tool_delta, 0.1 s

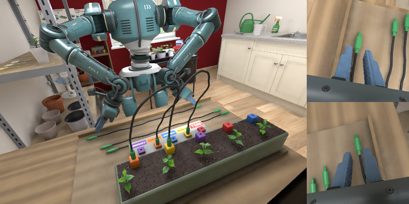R -268 375 460, -60 77 -22, -34 0 94, 20. L 163 375 621, 60 77 23, 35 0 -94, 20. Base. Camera 440, -4 51 86, 100 9 0

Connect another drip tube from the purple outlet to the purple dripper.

R500500519500500500500 L499501518500500500500 B500500500
